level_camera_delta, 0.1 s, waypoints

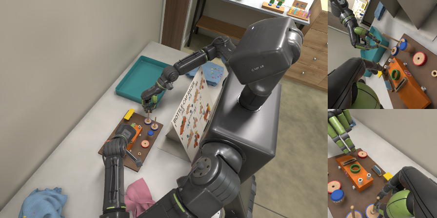R 12 854 659, 4 91 -41, -99 0 -10, 0, tips 15 36 125, 16 56 125, 6 44 67, -10 41 60, -21 40 54. L -89 838 477, -27 91 30, -50 13 -86, 96, tips 15 12 123, 23 -106 124, 6 -106 125, -10 -40 66, -22 -38 60. Base. Camera 963, 8 78 62, 99 -11 0

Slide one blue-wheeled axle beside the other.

R500500500500500501513t500490500i499510500m500500504r500500502l500499503 L500500500500499500500t500500500i499500500m500500500r500499500l500500500 B500500500
